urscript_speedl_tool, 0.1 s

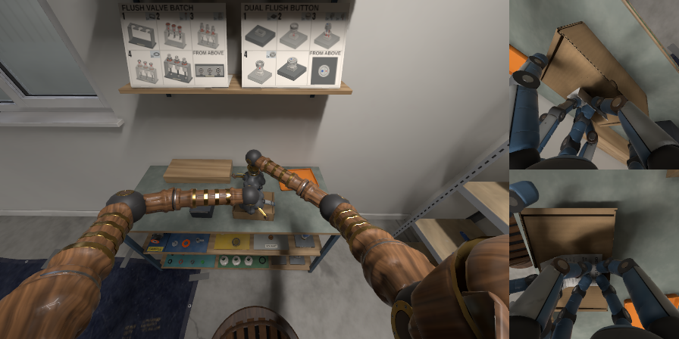R -5 816 636, 0 100 0, 76 0 65, 18, tips 0 -19 178, 19 0 178, 0 19 178, -19 0 178. L -10 805 559, 4 88 48, -6 48 -87, 0, tips 0 6 178, 116 0 177, 0 -8 178, -127 0 172. Base. Camera 917, 0 69 72, 100 0 0

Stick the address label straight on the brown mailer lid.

speedl(in_tool([0.010, -0.002, 0.003, 0.00, 0.00, 0.00]), a=5) # right
rq_move(229) # right
set_thumb([0.000, 0.000, 0.000]) # right
set_index([0.000, 0.000, 0.000]) # right
set_middle([0.000, 0.000, 0.000]) # right
set_ring([0.000, 0.000, 0.000]) # right
speedl(in_tool([0.000, 0.000, 0.000, 0.00, 0.00, 0.00]), a=5) # left
rq_move(255) # left
set_thumb([0.000, 0.041, 0.021]) # left
set_index([0.000, 0.000, 0.000]) # left
set_middle([0.000, -0.040, 0.020]) # left
set_ring([0.000, 0.000, 0.000]) # left
set_base([0.000, 0.000, 0.00])
